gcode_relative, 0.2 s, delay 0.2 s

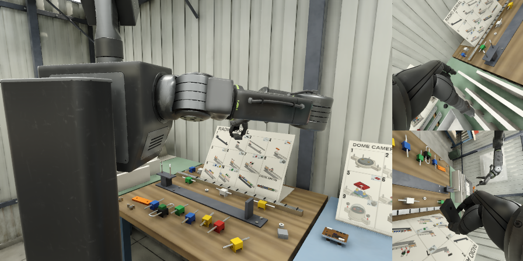R 530 -254 268, 47 16 -87, -31 95 0, 15, tips 13 20 104, 13 57 105, 5 38 53, -8 35 47, -18 35 43. L 513 300 235, -1 0 -100, -71 71 0, 60, tips 13 11 103, 13 -88 104, 5 -37 62, -8 -34 55, -18 -32 50. Base. Camera -438 -373 454, 94 29 -17, 30 -96 -1

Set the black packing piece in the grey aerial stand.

T1 G91 G1 X-2.7 Y51.3 Z-12.7 A0.1 B0.4 C7.8 S0.0
T2 G91 G1 X-0.1 Y0.3 Z-0.1 A0.0 B0.0 C0.0 S60.0
